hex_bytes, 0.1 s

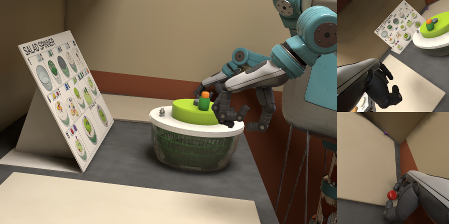R 193 394 1708, 0 100 0, -93 0 37, 21, tips 17 22 107, 17 71 107, 6 44 74. L 152 227 800, 0 100 0, 97 0 -23, 10, tips 18 -29 107, 18 -65 108, 7 -44 74. Base. Camera 402, 3 25 97, 99 -11 0

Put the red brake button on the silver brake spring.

800800800800800800CA28018127F98007F3800800800800800800800800800800E5D800800800800800800800800800800800800
